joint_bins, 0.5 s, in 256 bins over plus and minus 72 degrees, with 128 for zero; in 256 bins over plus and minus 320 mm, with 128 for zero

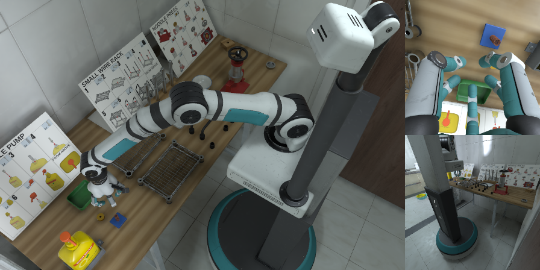R joints -43 62 69 0 48 -6, 539 454 863, 0 -1 -100, 64 77 -1, 46, tips 0 -31 147, 29 -10 146, 18 25 147, -18 25 147, -29 -10 146. Torso joints 761. Base. Camera -77 734 2093, 32 -48 -82, -83 -56 1

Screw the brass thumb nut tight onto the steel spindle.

123 150 92 129 143 123 74 128 128 128 128 128 128 128 128 128 128 128 128 128 128 128 128 128 128 128
